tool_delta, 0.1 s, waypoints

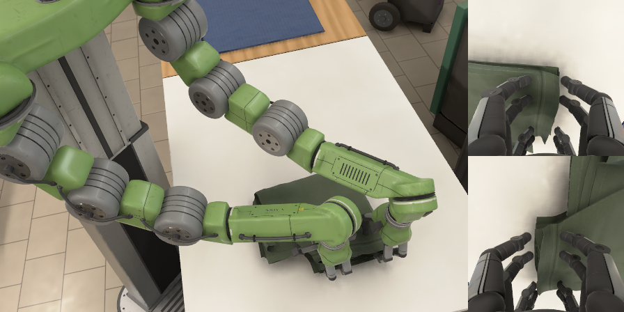R 99 1013 539, 1 98 22, -27 -21 94, 45, tips 18 -31 147, 18 30 146, -18 30 146, -18 -30 147. L 222 1015 574, -12 98 18, 27 20 -94, 45, tips 19 31 146, 18 -31 146, -18 -31 147, -18 31 146. Base. Camera 1064, -10 75 65, 99 13 0

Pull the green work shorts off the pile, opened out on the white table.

R501497514501500501501t500499500i500501500m500501500r500499500 L501503514500500500502t500501500i500499500m500499500r500501500 B500500500
